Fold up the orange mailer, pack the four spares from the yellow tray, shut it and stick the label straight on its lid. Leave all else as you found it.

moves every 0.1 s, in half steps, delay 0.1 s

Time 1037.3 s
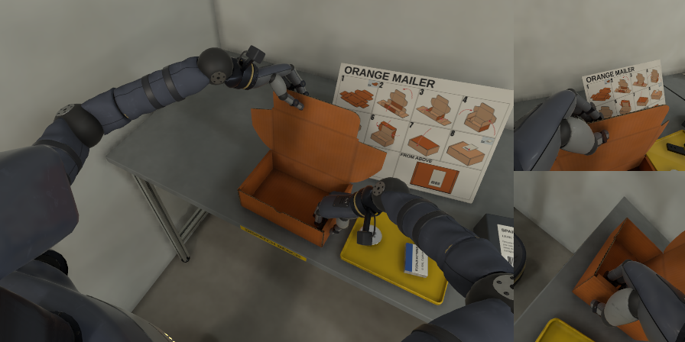C551 R533699361500600500411500546003t516541622i521560625m504559625r489557620l473558609e569615284 L517636410559576472446511416000t515460624i520446625m504446625r487448622l473447609e399622383

Li500508497m500504498r501505498l500501500
L498500499503500499500
L497500494514500492500r500504498
L494502490527498485500
L492502486533498482500
L490502485534500480500
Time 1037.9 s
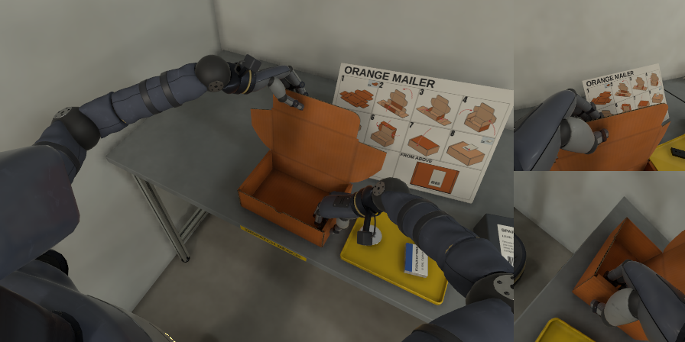C551 R533699361500600500411500546003t516541622i521560625m504559625r489557620l473558609e569615284 L516636410563575480447522418000t516459623i521445625m504447624r487450622l473448609e396624383

L491504484534500480500
Rt498525487m500493497r500495497 L493504484534500480500
L493504484534500480500t500487495i499511496m501503499r501501500
L492506486534498480500
L492508486534498480500
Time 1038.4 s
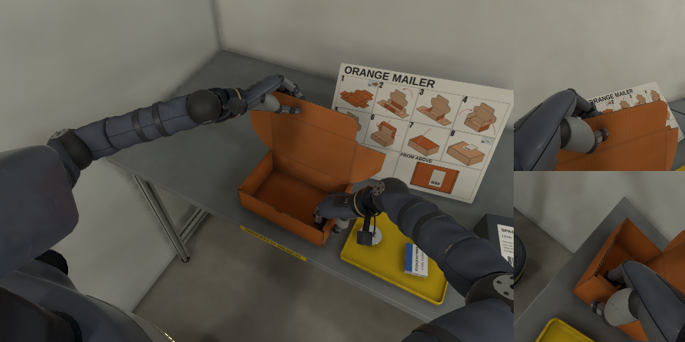C551 R533699361500600500411500546003t515541622i521560625m504559625r488557619l473558609e569615284 L514636407576565502454555430000t517459623i521444626m504448624r487451621l473448609e389637378

L493510484535498478500
L493512484537498479500
L493514484537496479500
L492518486536496481500
L492522486535496478500t498487495i500511496m500502499
